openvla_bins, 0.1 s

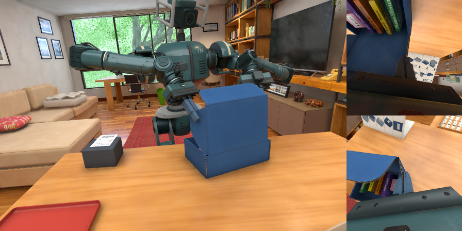R 73 4 602, 50 80 -32, -74 21 -63, 2. L 311 -39 684, 7 88 -47, 100 -10 -2, 2. Base. Camera 377, -7 -96 -29

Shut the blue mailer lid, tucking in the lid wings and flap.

126 130 125 126 105 124 40 132 128 127 131 150 133 38 128 128 128
